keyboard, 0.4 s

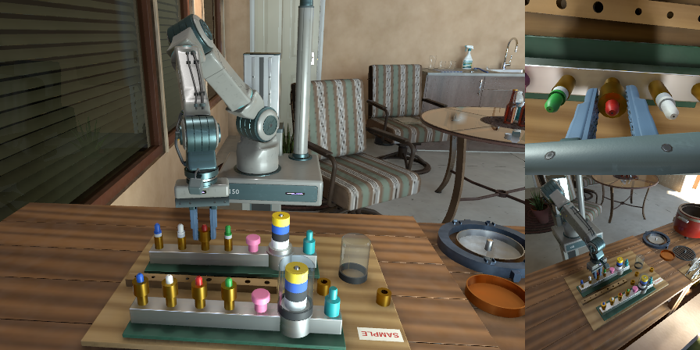R -126 415 758, 0 100 -1, -99 0 -11, 27. Base. Camera 1308, 0 34 94, 100 0 0

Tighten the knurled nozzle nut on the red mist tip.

> d1 e1 x9
